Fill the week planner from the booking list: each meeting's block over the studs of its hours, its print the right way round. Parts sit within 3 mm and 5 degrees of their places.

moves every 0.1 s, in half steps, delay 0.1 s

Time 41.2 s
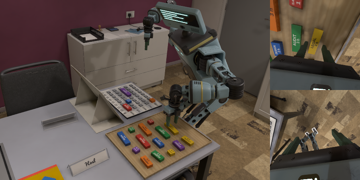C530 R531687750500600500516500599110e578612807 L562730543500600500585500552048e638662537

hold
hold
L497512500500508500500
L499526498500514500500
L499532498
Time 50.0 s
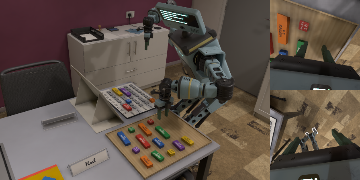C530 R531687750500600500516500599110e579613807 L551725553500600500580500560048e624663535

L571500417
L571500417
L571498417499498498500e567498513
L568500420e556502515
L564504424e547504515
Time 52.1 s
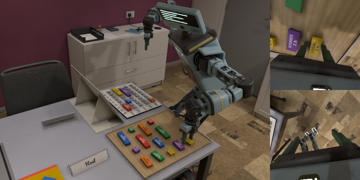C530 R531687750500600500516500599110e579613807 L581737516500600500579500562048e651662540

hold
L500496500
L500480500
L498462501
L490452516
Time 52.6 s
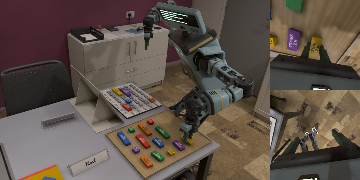C530 R531687750500600500516500599110e579613807 L581734516500600500579500562030e652661541

L479450537
L466464564500502500500
L454480585e475508490
L449492594
L449498594
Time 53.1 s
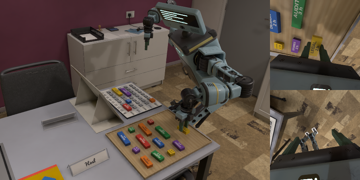C530 R531687750500600500516500599110e579613807 L574725529500600500579500561030e650662540

L451502596
L451502596501502502500
L451500596
L451500596
L452500594502502499500
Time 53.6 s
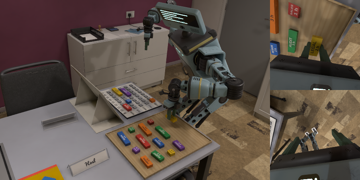C530 R531687750500600500516500599110e579613807 L560725556500600499580501561030e635662536

L449500594
L449500594e402502503
L452502594e399498511
L451500596
L451500596501502502500
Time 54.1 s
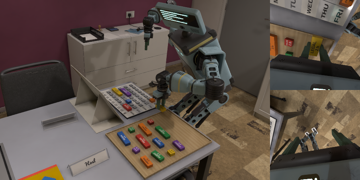C530 R531687750500600500516500599110e579613807 L546725585501600500580500560030e602664538

L449500594
L452500594e398502544
L451500596e398502554
L451500596500502500500e404504560
L451500596e409502566
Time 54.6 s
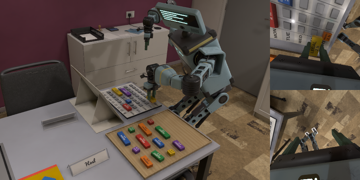C530 R531687750500600500516500599110e579612807 L532725611500600500581500559030e574665551

L452500594e417500569
L452500594
L452500594501502502500
L451500593
L451500593
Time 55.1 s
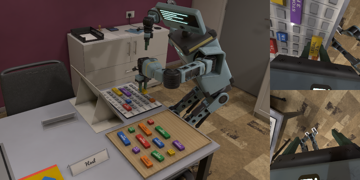C530 R531687750500600500516500599110e579613807 L520725635501600500581500558030e556666568

L452500594e448498593
L454500593e455496595
L454504585500502503500e465502588
L461510571e475506578
L474516549
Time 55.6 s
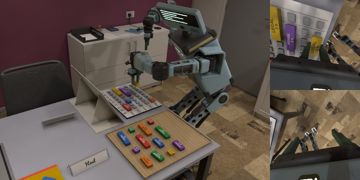C530 R531687750500600500516500599110e579613807 L506726662500600500582500557030e542667597

L485520529
L492514512
hold
hold
hold
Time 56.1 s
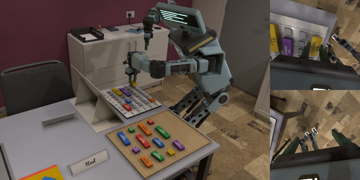C530 R531687750500600500516500599110e579613807 L503729668500600500582500557030e541669601

L500514500
L500526500
L499526498
L499518498500502500500
L500516500
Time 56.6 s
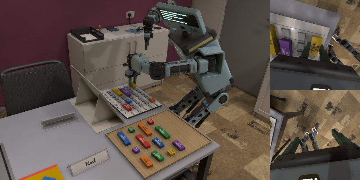C530 R531687750500600500516500599110e579613807 L502734668500600500582500557030e541671602

L500516500500500500500
L500510500
hold
hold
L500500500
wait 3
L500500500500500500510
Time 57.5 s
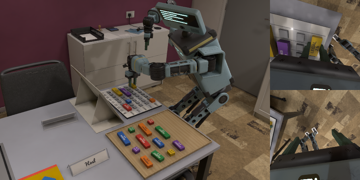C530 R531687750500600500516500599110e579613807 L502735668500600500582500557030e541672602

L500500500500500500507
hold
hold
L500494500
L500478500
L501462492
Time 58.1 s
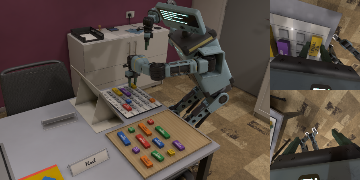C530 R531687750500600500516500599110e579613807 L502734668500600500582500557037e541671602

L508458469
L514464440500500500511
L520478416
L525494401e535492409
L527500397e542490408
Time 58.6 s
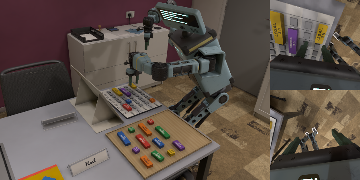C530 R531687750500600500516500599110e579613807 L505726656499600500582500557048e544668590

L527500397499502498500e546494415
L527500397e553498417
L527498397e558496420
L526500395e564494424
L526500395502502499500e566498432
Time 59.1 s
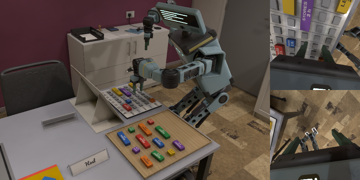C530 R531687750500600500516500599110e579613807 L513726627500600500583500556048e558666565

L527500397e570498437
L527500397e572496443
L527500397e570492450
L529500396
L527500397
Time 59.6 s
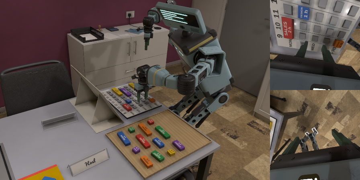C530 R531687750500600500516500599110e579613807 L521726596500600501583500555048e582665545

L527500397499502498500
L527500397
L526502398
L524504405
L521510418e545494488
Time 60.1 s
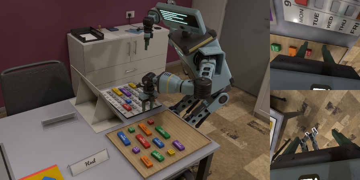C530 R531687750500600500516500599110e579613807 L528726568500600501584499554048e601665538

L516520439498502501500
L511522461
L506512482
hold
L498500501
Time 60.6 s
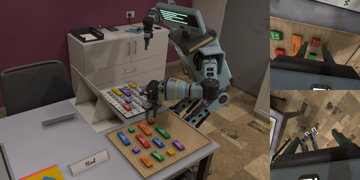C530 R531687750500600500516500599110e579613807 L531729556500600500584500554048e606665537

hold
hold
L501516502500504500500
L501532504500506500500
L501536504500504500500
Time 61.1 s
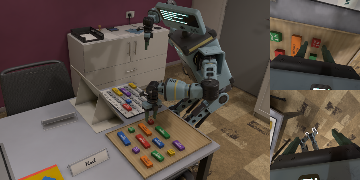C530 R531687750500600500516500599110e579613807 L532733556500600500586500552048e605666537

L501528502500502500500
L500516500
hold
hold
L500500500500500500472
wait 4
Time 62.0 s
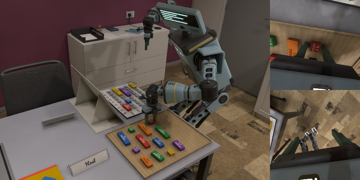C530 R531687750500600500516500599110e579613807 L531737556500600500586500551048e605667537

hold
hold
hold
L500496500
L500480500
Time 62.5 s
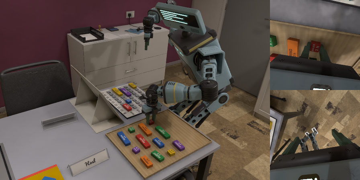C530 R531687750500600500516500599110e579613807 L531737556500600500586500551030e605667537

L498462501
L490452519
L479452542500498500500
L464466568e448488513
L454484585
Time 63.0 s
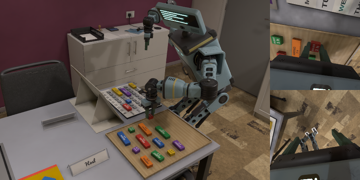C530 R531687750500600500516500599110e579613807 L529727561500600500586500551030e602665537

L449494594500498500500
L451500596
L449500597500498500500e416500541
L449500597
L449498597501498502500
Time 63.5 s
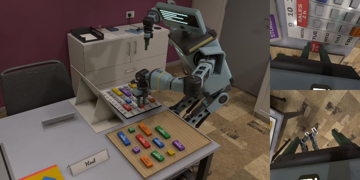C530 R531687750500600500516500599110e579613807 L516725586500600500585500553030e581665546

L451500596
L451502596500498500500e426500564
L451502596500498500500e430500572
L451500596e435502575
L449500597501498502500e439502579
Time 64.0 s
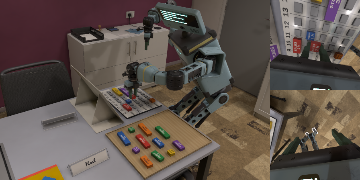C530 R531687750500600500516500599110e579613807 L502725613501600500584500554030e560666563

L451500596e445504583
L451498596e448502590
L451500596498498501500e455502597
L451500596e462502602
L457506588501498502500e469504598
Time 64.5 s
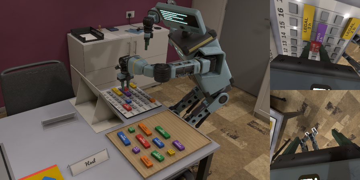C530 R531687750500600500516500599110e579613807 L488725640501600500583500556030e545666588

L464512571
L474516549
L484520530
L492514512
L497506503
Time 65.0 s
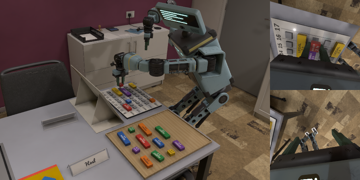C530 R531687750500600500516500599110e579613807 L480728657500600501583500556030e540669609

hold
hold
L500512500500498500500
L500524500
L500524500
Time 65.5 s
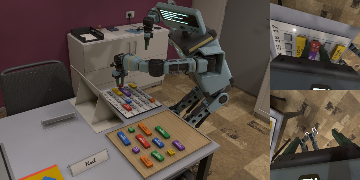C530 R531687750500600500516500599110e579613807 L479732658500600501582500557030e540671610

L500518500
L501516502
L500516500
hold
L500504500
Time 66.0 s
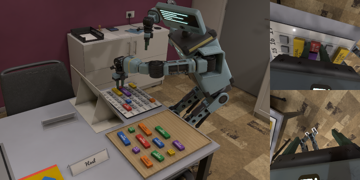C530 R531687750500600500516500599110e579613807 L479735658500600501582500557030e540673611

hold
hold
L500500500
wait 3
L500500500500500500510
L500500500500500500507
hold
hold
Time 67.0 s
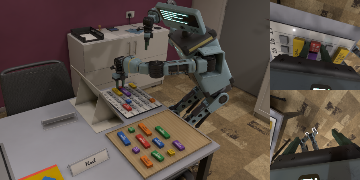C530 R531687750500600500516500599110e579613807 L479735658500600501582500557037e540673611

L499494498
L499478498
L503462492
L515456471
L529464445499500498511
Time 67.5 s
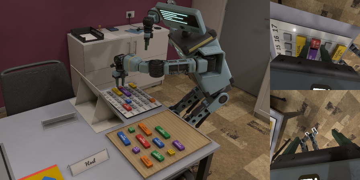C530 R531687750500600500516500599110e579613807 L480730656500600501582500557037e540670609

L541478422
L549492410e533488392
L552500404
L554500403500502500500
L554500403
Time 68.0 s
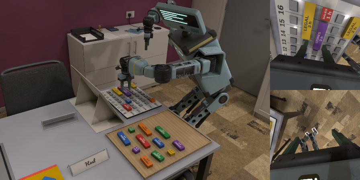C530 R531687750500600500516500599110e579613807 L492725634500600500582500557048e547667583

L552502404
L551502406e561494421
L552500404500502497500e566492427
L552498404e570494431
L552500404e574496436
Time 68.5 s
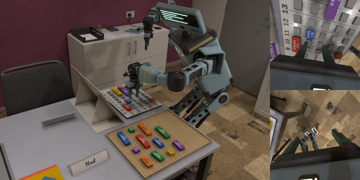C530 R531687750500600500516500599110e579613807 L508725604499600500583500556048e568666556

L552502404e575496443
L549498404
L552500404
L552500404499502498500
L552500404
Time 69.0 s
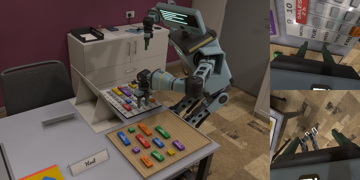C530 R531687750500600500516500599110e579613807 L522725578500600500583500555048e590666541

L551500406
L552500404
L552500404e579486482
L552500404500502500500
L551500406
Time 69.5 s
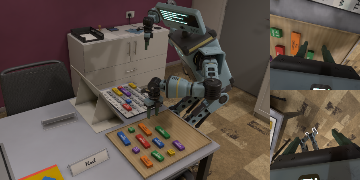C530 R531687750500600500516500599110e579613807 L537725551500600500584500554048e612664536

L547506411
L539510423
L531518444
L521522466
L510514484
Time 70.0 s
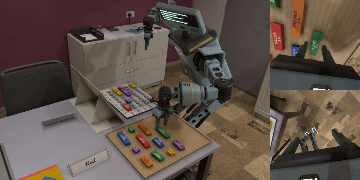C530 R531687750500600500516500599110e579613807 L546728534500600500584500554048e622664535

hold
hold
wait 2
L503516500500502500500
L506532500
L504536499
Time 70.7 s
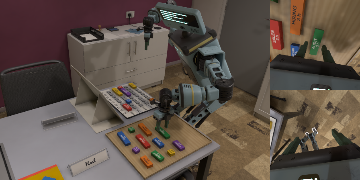C530 R531687750500600500516500599110e579613807 L547732533500600500584500554048e623664535

L503530500
L500516500
hold
L500500500
L500500500500500500472
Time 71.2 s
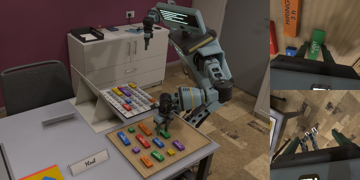C530 R531687750500600500516500599110e579613807 L547737533500600500584500554048e623665535

hold
hold
hold
L500496500
L500480500
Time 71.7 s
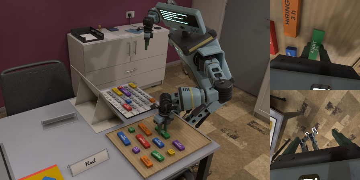C530 R531687750500600500516500599110e579613807 L547737533500600500584500554030e623665535

L500464503
L492452518
L482450537
L468464564
L460482585500498500500
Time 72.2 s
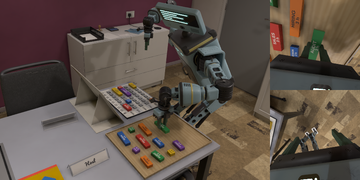C530 R531687750500600500516500599110e579613807 L546727537500600500585500553030e622664535

L457492593e444498503
L456498596502498499500e439496506
L457500593
L458502595
L456500596500498500500
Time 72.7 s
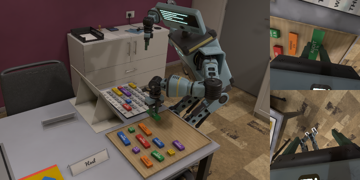C530 R531687750500600500516500599110e579613807 L534725562500600500584500555030e607664537

L456500596
L455500595e420500530
L457500593501500502500
L457500593501498502500
L458502595
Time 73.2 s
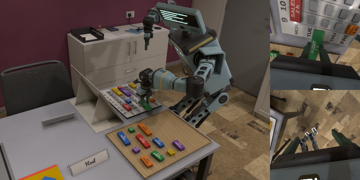C530 R531687750500600500516500599110e579613807 L522725588500600500583500556030e585665544

L461506587
L468510573e442502543
L477516549
L487518530
L493514514501498502500
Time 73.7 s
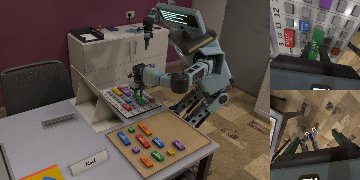C530 R531687750500600500516500599110e579613807 L512728610500600500583500556030e567668556

hold
L500500500500500500500
hold
L500500500
L502512499
L503522500
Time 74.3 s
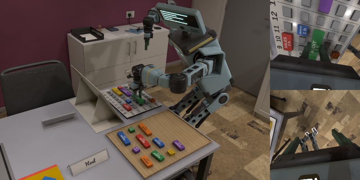C530 R531687750500600500516500599110e579613807 L512729611500600500582500557030e566668557

L501522502
L500518500
L500518500
L500516500
L500508500
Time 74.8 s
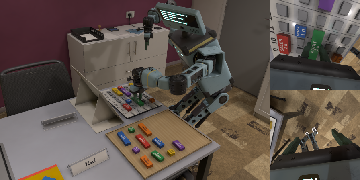C530 R531687750500600500516500599110e579613807 L512734611500600500582500557030e566671557

hold
hold
L500502500500500500510
L500502500500500500507
hold
hold
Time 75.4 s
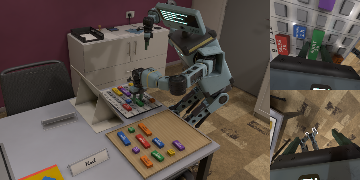C530 R531687750500600500516500599110e579613807 L512736611500600500582500557037e566671557

L500488500
L500470500
L505458488
L517458464
L531468438500502500511e551478458
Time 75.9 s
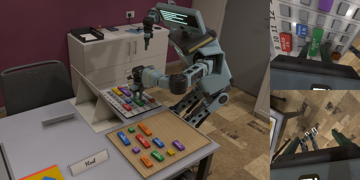C530 R531687750500600500516500599110e579613807 L513730610500600500582500557037e567669556

L543482418e572484448
L548494406500502500500e582490448
L551500403e584492454
L551500403499502498500
L551498403
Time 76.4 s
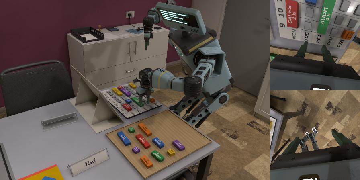C530 R531687750500600500516500599110e579613807 L524726588500600500583500556048e587665543

L551500403502502499500
L549500404
L549500404499502498500
L551500403
L551500403
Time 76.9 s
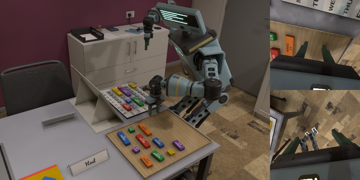C530 R531687750500600500516500599110e579613807 L539726558500600500584500554048e615664535

L551500403500502500500
L550500401
L548500403
L549500404500502500500
L552500404
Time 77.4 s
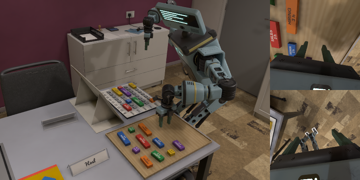C530 R531687750500600500516500599110e579613807 L553726531500600501585500553048e631663535

L551500406497502500500
L546504413
L536512429
L528520447500500500500
L516520470
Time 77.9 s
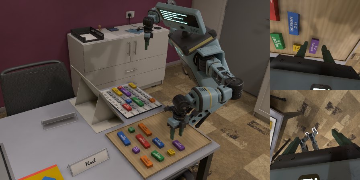C530 R531687750500600500516500599110e579613807 L565727509500600500586500551048e636662536

L505510488
L500502497
hold
hold
L501516502
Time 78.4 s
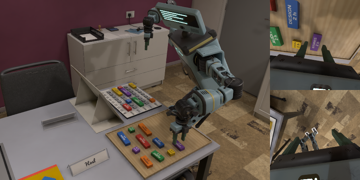C530 R531687750500600500516500599110e579613807 L566729506500600500586500551048e636662536

L503532500500502500500
L503536500
L503530500
L500518500
hold
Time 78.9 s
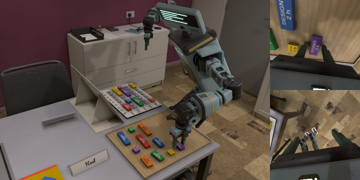C530 R531687750500600500516500599110e579613807 L567737506500600500586500551048e635663536

hold
L500498500500500500472
hold
hold
hold
